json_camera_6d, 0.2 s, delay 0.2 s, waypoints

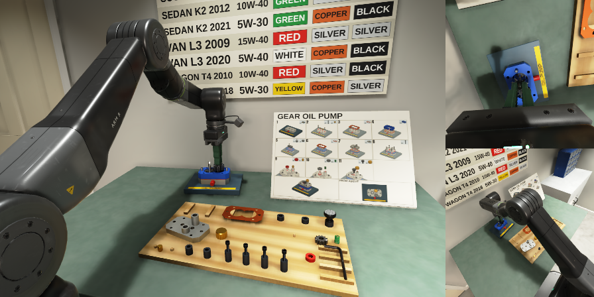R -17 44 944, 5 96 28, -33 28 -90, 9. Base. Camera 410, -5 -96 -28
{"arm": {"position": [-0.017, 0.044, 0.944], "rotation": [0.942, 0.048, -0.331, -0.331, 0.279, -0.901], "gripper": 0.009}, "base": [0.000, 0.000, 0.000]}

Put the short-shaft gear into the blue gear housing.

{"arm": {"position": [-0.016, 0.050, 0.945], "rotation": [0.942, 0.048, -0.332, -0.332, 0.278, -0.901], "gripper": 0.000}, "base": [0.000, 0.000, 0.000]}
